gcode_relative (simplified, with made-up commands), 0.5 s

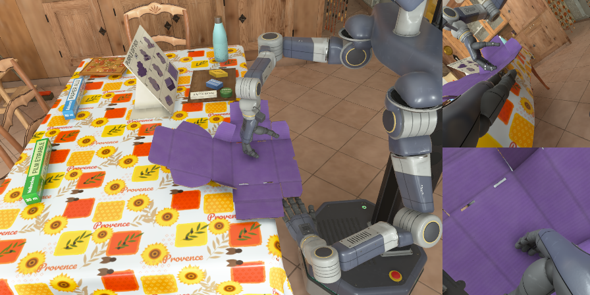R 417 -27 808, -64 -14 -76, 74 17 -65, 86, tips 15 -4 125, 21 96 125, 4 98 125, -12 98 122, -28 98 106. L 345 260 687, 7 -48 -87, -13 86 -49, 30, tips 55 -104 74, 27 -144 97, 5 -154 102, -17 -145 98, -40 -123 85. Base. Camera 536 952 1593, 3 -78 -62, -100 3 -8

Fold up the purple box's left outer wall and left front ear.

T1 G91 G1 X0.0 Y0.0 Z0.0 A0.0 B0.0 C0.0 S95.7
T1 M100 (index) 0.8 1.2 -0.5
T1 M100 (middle) -0.3 -0.9 0.4
T2 G91 G1 X-4.0 Y-39.2 Z68.0 A8.2 B1.0 C3.8 S29.1
T2 M100 (middle) -0.8 1.5 0.6
